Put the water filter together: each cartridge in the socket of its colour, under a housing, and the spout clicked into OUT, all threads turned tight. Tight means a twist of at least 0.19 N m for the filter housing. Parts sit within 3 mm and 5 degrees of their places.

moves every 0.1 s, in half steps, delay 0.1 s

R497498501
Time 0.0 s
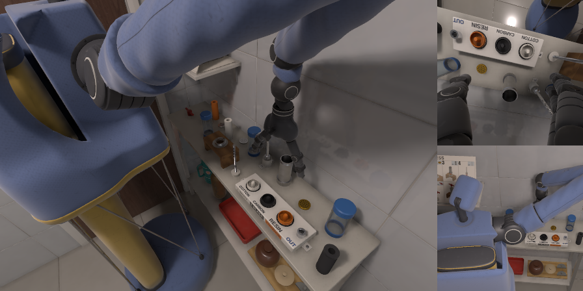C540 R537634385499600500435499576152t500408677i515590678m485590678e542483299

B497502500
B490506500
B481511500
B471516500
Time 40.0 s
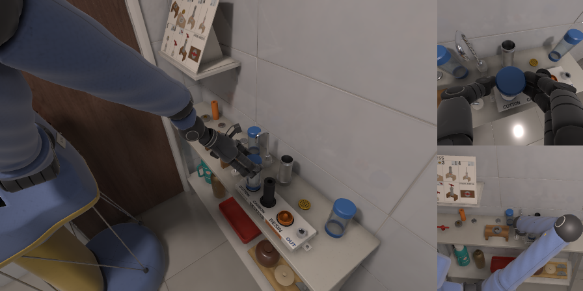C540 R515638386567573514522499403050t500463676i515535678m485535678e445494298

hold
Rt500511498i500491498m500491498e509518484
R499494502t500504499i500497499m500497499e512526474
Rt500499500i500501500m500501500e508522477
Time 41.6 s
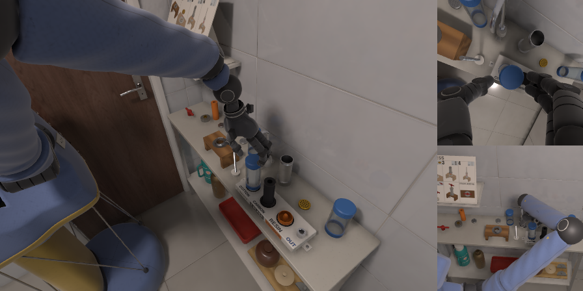C540 R515629386518598505584487447064t500456676i515542678m485543678e446497297

R507532504491472520500e539510553
R502530501496488507500e528516524
Re512510507
hold
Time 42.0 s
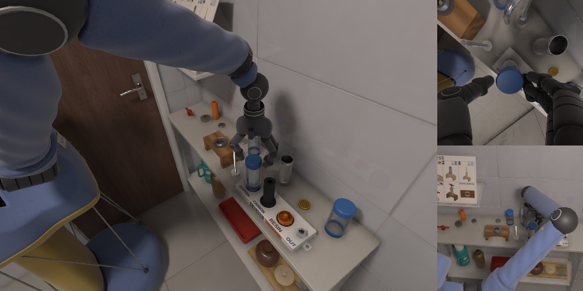C540 R517633386500600500595500469064t500456676i515542678m485543678e453497308

hold
hold
hold
R498498499
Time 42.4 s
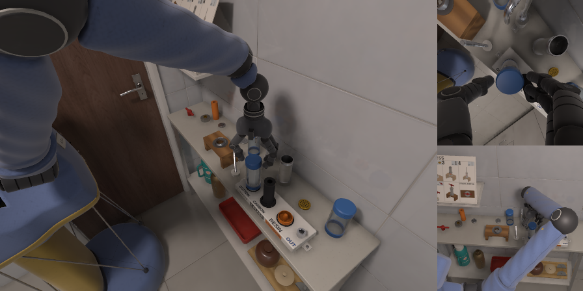C540 R517634386500600500595500470064t500456676i515542678m485543678e453497308

hold
R496496498
hold
hold
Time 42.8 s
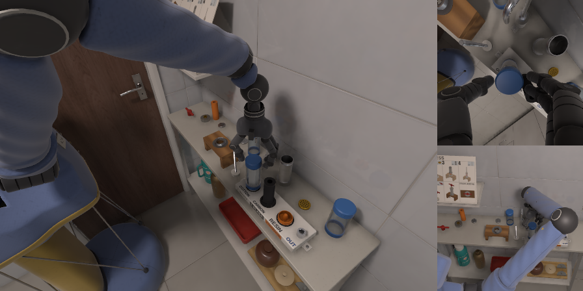C540 R517634386500600500595500470064t500456676i515542678m485543678e453497308

R497498501t500502500i500497500m500497500
Rt500505500i500495500m500495500
R497498501i500495500
Rt500505500i500495500m500495500
Rt500499500i500495500m500495500
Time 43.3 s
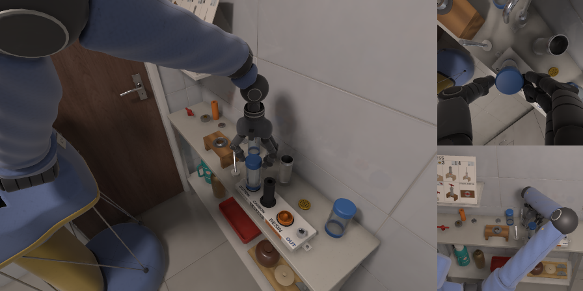C540 R517634386500600500595500470058t500459676i515539678m485539678e453498308

Ri500495500m500495500
Ri500495500m500495500
R498498499500504500500i500495500m500495500
R498498499500520500500i500499500m500495500
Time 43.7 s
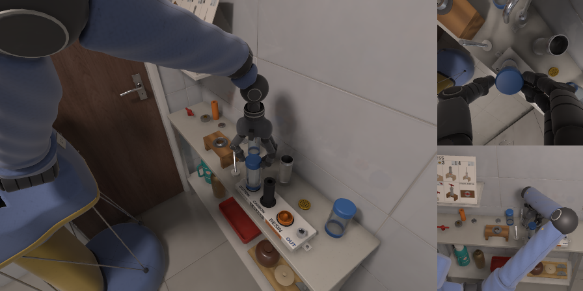C540 R517634386500600500595500469054t500458676i515534678m485534678e453498308

R496496500500542500500t500501500i500499500m500499500
R496498500500568500500t500506499i500496499m500497499
R496498500500588500500t500510498i500492498m500494498
R497498501502598501500t500512498i500490498m500491498
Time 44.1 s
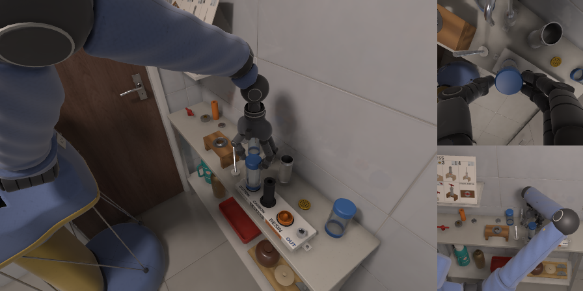C540 R517634386500600500581500442052t500458676i515533678m485533678e455500306

R497498501500600500500i500491498m500491498
R497496501500598500500t500512498i500490498m500491498
R496496503500596500500
R499496502501596498500
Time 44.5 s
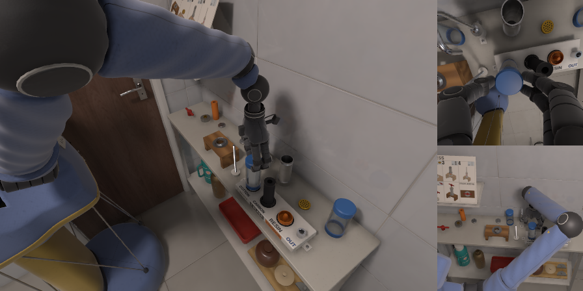C540 R517634385499600500521500402049t500460676i515532678m485532678e457505302

R499496502501596498500m500490498e519534483
R499496502500596500500
R499498502500596500500
R499498502500594500500
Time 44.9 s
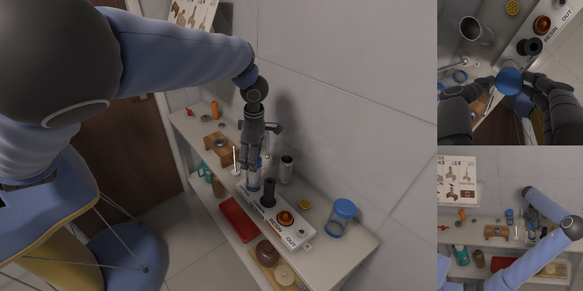C540 R517635386500600500451500413049t500460676i515532678m485532678e460511298

R500496500501594498500
R500498500501596498500
R500498500500596500500e516530488
R502498501500596500500
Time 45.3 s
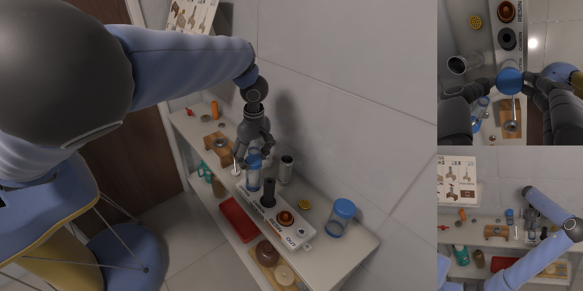C540 R517635386500600500406500467049t500461676i515532678m485532678e462515296

R500498500501596498500
R500498500501594498500
R501498498500594500500
R501498498498596499500e512524495
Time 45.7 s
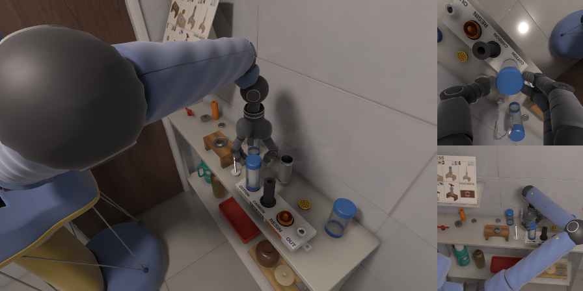C540 R517635386499600501407499537049t500461676i515533678m485533678e464520293

R501498498498596499500
R501498498498596499500
R499498497500596500500
R499498497501596498500
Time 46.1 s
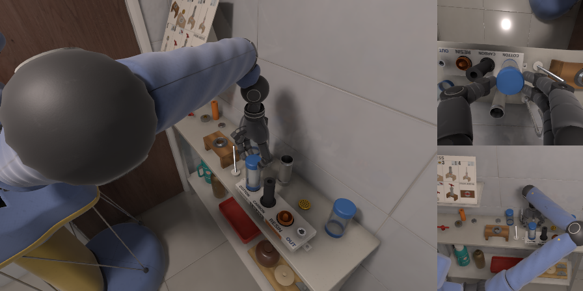C540 R517635386499600500455500589049t500461676i515533679m485533678e466524292

R499498497498594499500e510522494
R499498497498594499500
R499498497498596499500
R499498497500594500500
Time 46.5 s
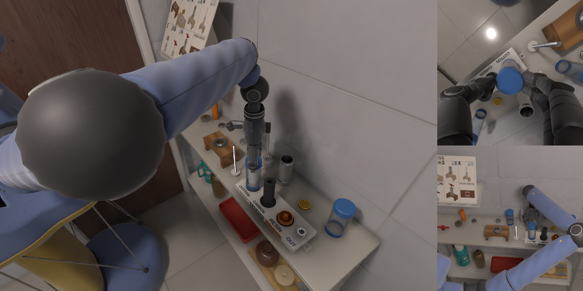C540 R517635386500600500525500597049t500461676i515533679m485533678e467528291

R499498497500590500500e500494504
R499498497500590500500
R498498499498592499500
R497498496499590502500e502498505
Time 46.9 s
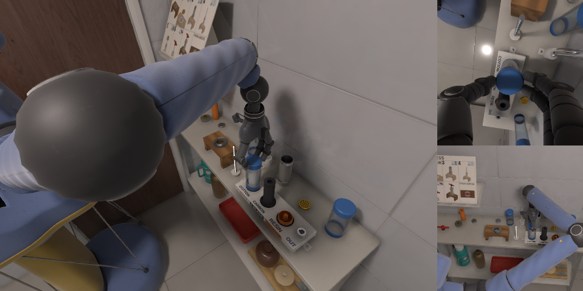C540 R517635386500600501581500559049t500461676i515533679m485533678e467528291

R496498498500580500500e489468512
R496498498500562500500e481454517
R496496498500534500500
hold
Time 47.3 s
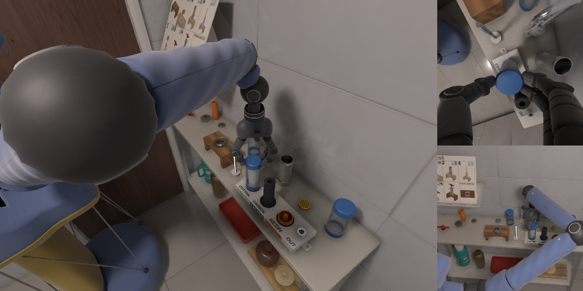C540 R517635386500600500600500504049t500461676i515532678m485532678e465522293

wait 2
Rt500507499i500493498m500493498
R496496498t500502500i500498500m500498500
Rt500499500i500501500m500501500
R496496498500496500500t500498500i500503500m500503500
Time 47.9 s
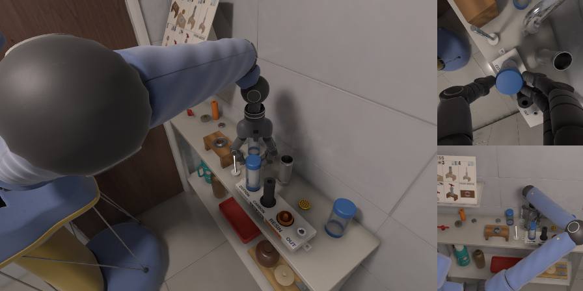C540 R517635386500600500600500499051t500460677i515533679m485533678e465521293

R496496498500486500500t500497500i500504500m500504500
R496496500498470499500t500495500i500507500m500507500e496484511
R497496501498442499500t500494500i500509500m500508500e489468519
R496496503500416500500t500498500i500506500
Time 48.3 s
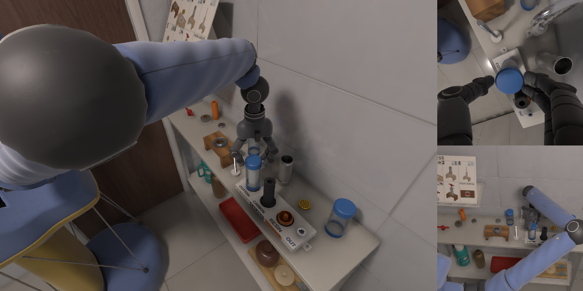C540 R517635386500600500599500515060t500456677i515538679m485538679e464519294

R497496501500404500500t500501500i500503499
R498496499500402500500
R498496499500402500500t500502500
R497496501500404500500
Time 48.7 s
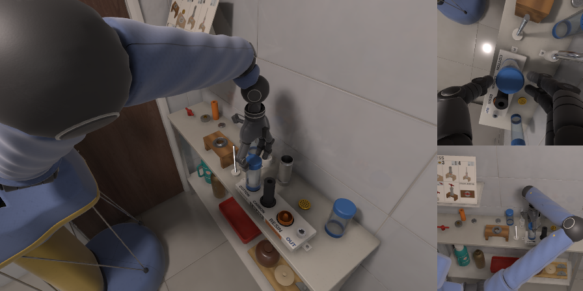C540 R517635386500600500564500577065t500455677i515542678m485542678e461513297

R496496500500404500500
R496496500500404500500
R497496501501402498500
R497498501501402498500
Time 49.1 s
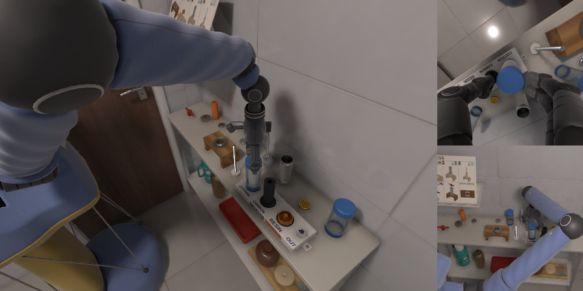C540 R517635386499600500497500600064t500456677i515542678m485542678e459508300

R497496501498404499500
R497496501498404499500
R497496501500402500500
R498496499500404500500
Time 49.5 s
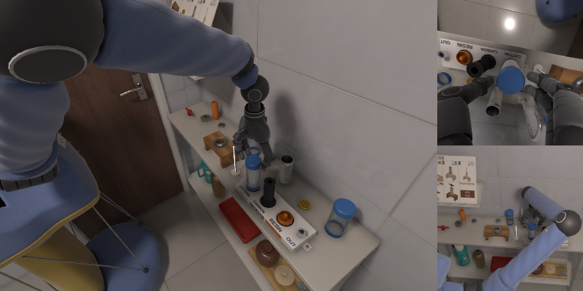C540 R517635386500600500430500572064t500456677i515542678m485542678e456502304

R498496499500404500500e487474525
R497496501501402498500
R497496501501402498500
R497496501500404500500
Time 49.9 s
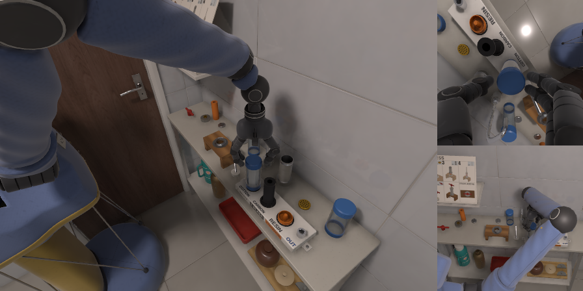C540 R517635386500600500400500506064t500456677i515542678m485542678e453496309

R497496501500404500500
R497496501500402500500
R497496501501400498500
R496496498501400498500
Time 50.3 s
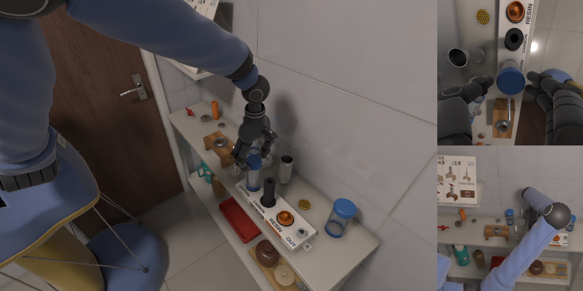C540 R517635386499600500422499437064t500456677i515542678m485542678e450491315

R496496498498400499500
R496496500498400499500e488476543
R496496503500402500500
R497496501500404500500e497492519
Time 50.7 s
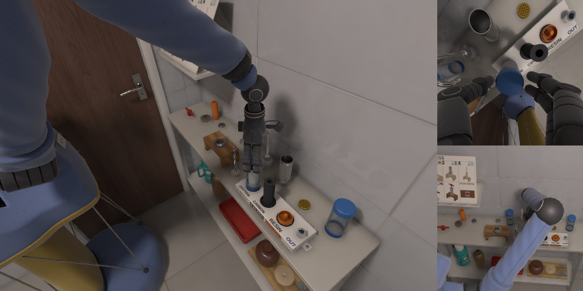C540 R517635386500600499486499401064t500456677i515542678m485542678e446485323

R498498499500406500500e504502505
R498498499500408500500e507504499
R498496499500408500500e507504499
R497496501500408500500e505506498
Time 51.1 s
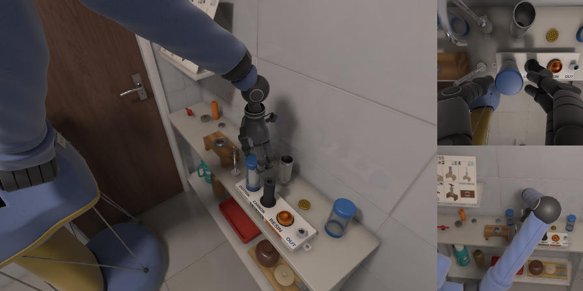C540 R517635386500600500554500416064t500456677i515542678m485542678e444483326

R496496503500410500500e508510493
R496496500500420500500e520524472
R497496501500436500500e528534456
R498498499500464500500
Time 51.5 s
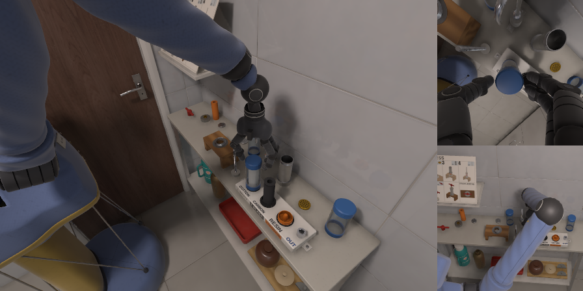C540 R517635386500600500591500459064t500456677i515542678m485542678e445484323

hold
hold
hold
hold
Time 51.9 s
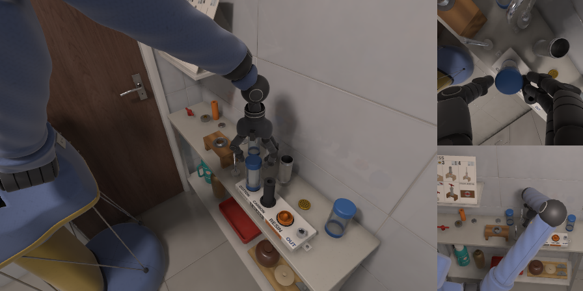C540 R517635386500600500597500474064t500456677i515542678m485542678e447487320

hold
R496498498
hold
R496496498
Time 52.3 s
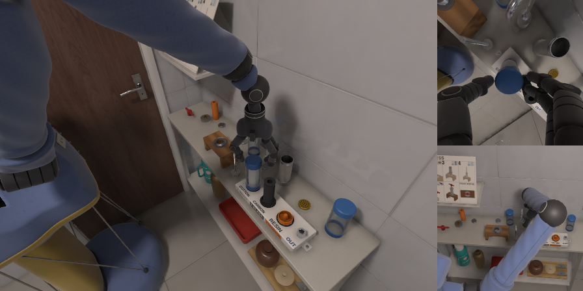C540 R517635386500600500597500474064t500456677i515542678m485542678e447487320

hold
hold
Rt500501500i500499500m500499500e510510494
R497498501t500505500i500495500m500495500e514516487
R497500501e515520485
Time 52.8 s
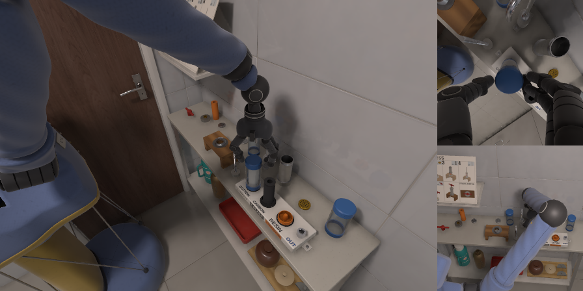C540 R517635385500600500596500474064t500456677i515542678m485542678e447487319

Rt500505500m500494500e512514491
Rt500499500i500495500m500494500
Rt500499500i500495500m500494500
Rm500494500
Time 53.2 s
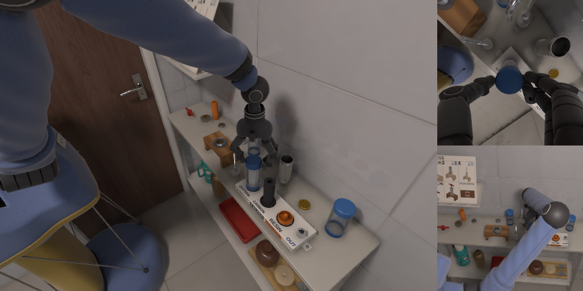C540 R517635385500600500597500474056t500459677i515538678m485536679e448489317

Ri500495500m500494500
R497496501500502500500i500495500m500494500
R496496500500520500500t500502500i500499500m500498499e523532469
R496498500500542500500t500507499i500497499m500495498e537558445
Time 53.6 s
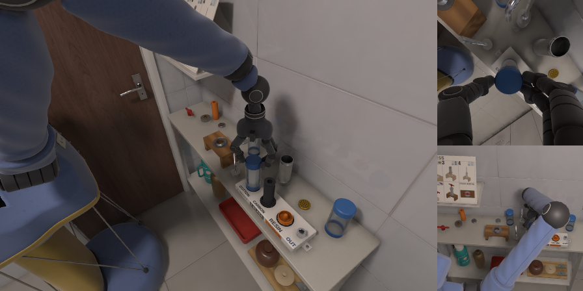C540 R517635385500600500596500471052t500457677i515533678m485531679e449489317

R496498498500566500500t500512498i500493498m500491497e534556450
R496496500500586500500t500513497i500492498m500490497
R496496503500596500500t500513497i500492498m500490497
R497496501500596500500
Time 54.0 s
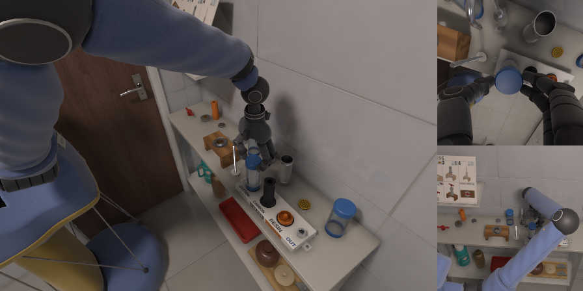C540 R517635385500600500568501426050t500459676i515532678m485531678e454499307

R497496501500596500500
R499496502500596500500m500490498
R500496500500598500500
R500496500500598500500
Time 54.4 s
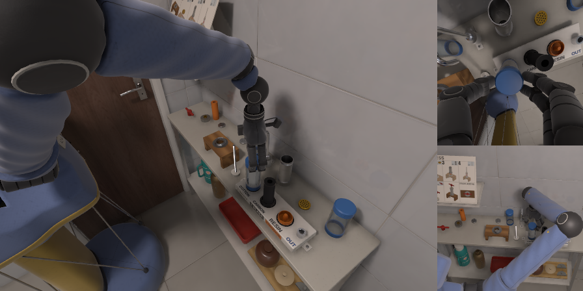C540 R517635385499600500501500400050t500460676i515532678m485531678e457504302

R500496500500596500500
R502496501500596500500e518532485
R503496499500596500500
R501496498500594500500e509514496
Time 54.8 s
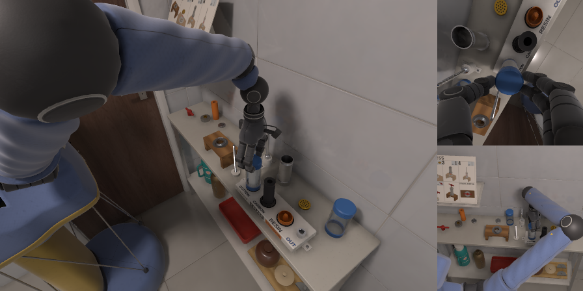C540 R516635386499600500441500419050t500460676i515532678m485531678e460510299

R501496498499590497500
R501496498499590497500
R501496498500594500500
R502498496500596500500
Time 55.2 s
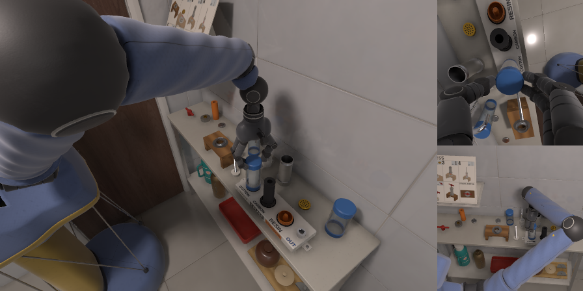C540 R517635386500600500401500484049t500461676i515533678m485532678e461513297

R500498496498598499500i500490498m500487497
R499496497498598499500
R499498497500596500500
R498498495501596498500
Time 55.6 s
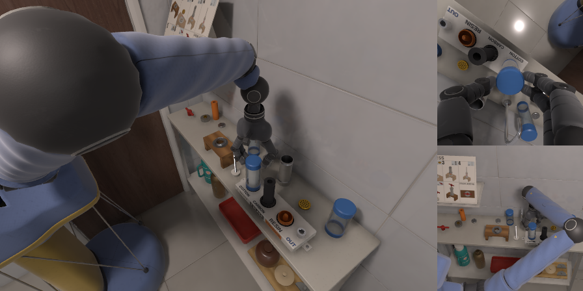C540 R517635386499600500416499554049t500462676i515534678m485533679e463517295

R498496495498596499500
R497498496498596499500e515526494
R499498497498598499500
R497498496500598500500
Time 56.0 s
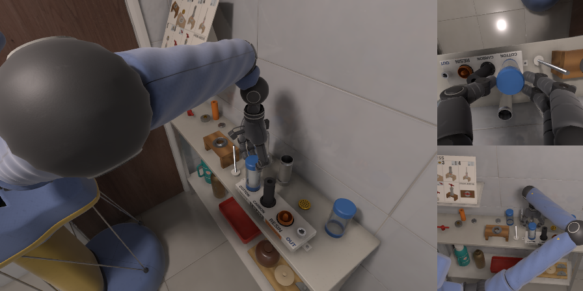C540 R517636386500600500464500593049t500462676i515534678m485533679e465522293

R497498496500596500500
R497498496497596501500
R497498496497596501500t500509498m500485496
R497498496500596500500e509522496
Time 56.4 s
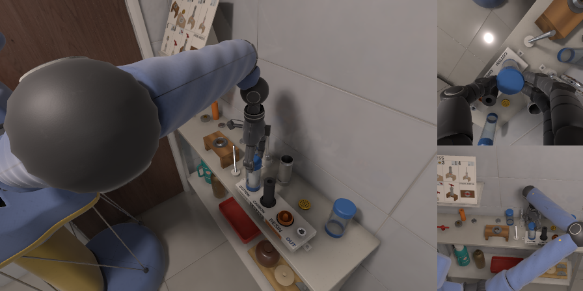C540 R517636386500600500544500590049t500462676i515534678m485533679e466525291

R497498496500598500500
R497498496500598500500
R497498496499594502500
R496498498499584502500e497486510
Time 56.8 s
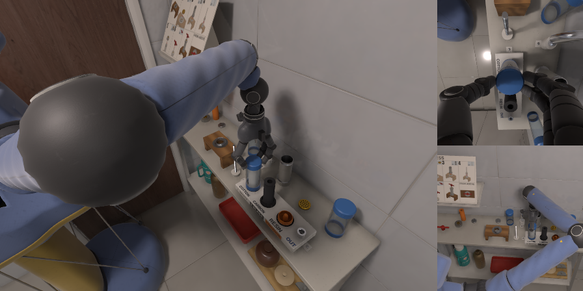C540 R517636386500600501593500538049t500461676i515534678m485532678e467528290

R496498498498568499500e485456519
R496496498498538499500m500488497
R496496498500514500500e497490505
hold
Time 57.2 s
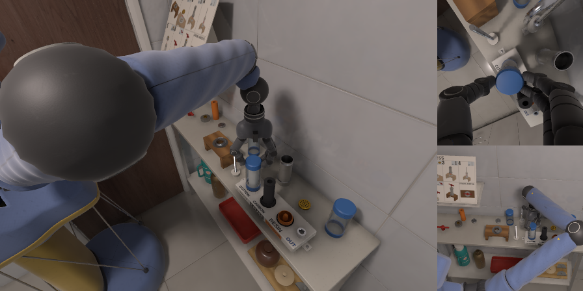C540 R517636386500600500600500498049t500461676i515533678m485532678e466523293

hold
Rt500508499i500493499m500491498
R495494497t500503500i500498500m500497500
Rt500499500i500501500m500501500
R496496498500496500500t500498500i500502500m500502500
R496496498500484500500t500497500i500503500m500503500
R496496500500468500500t500496500i500504500m500504500e497488510
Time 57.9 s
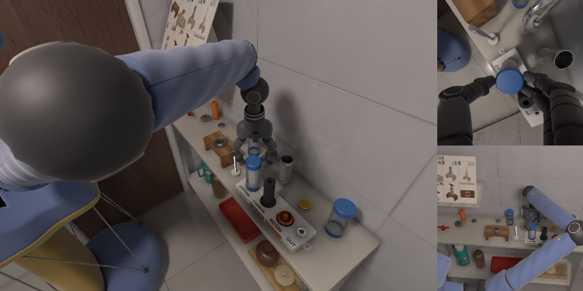C540 R517636386500600500600500497053t500459676i515535678m485534679e465522292

R497496501498440499500t500495500i500508500m500509500e485458524
R497496501498414499500t500498500
R497496501500404500500t500501500i500505500
R498498499500402500500i500501500
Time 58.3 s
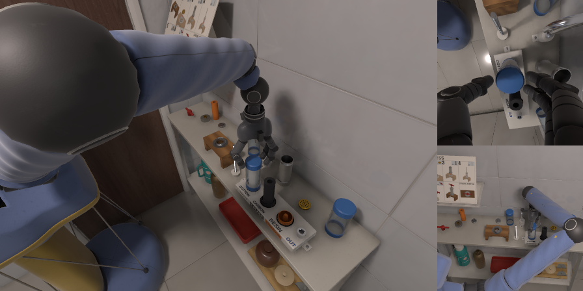C540 R517635385500600500592500539064t500454676i515541678m485540679e462515296

R498496499500404500500t500501500
R496496500500410500500e499494506
R496496500500412500500
R497498501500408500500
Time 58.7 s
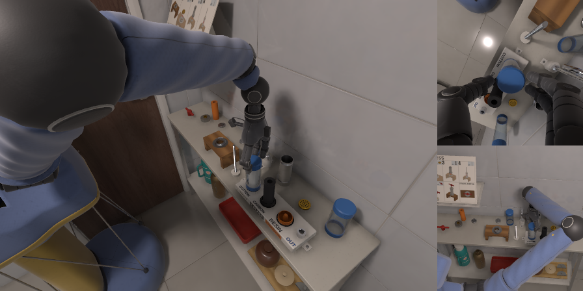C540 R517635385500600500544500590064t500456676i515543678m485543678e461512298

R497496501500404500500
R497496501501402498500
R497496501501402498500
R497496501498402499500
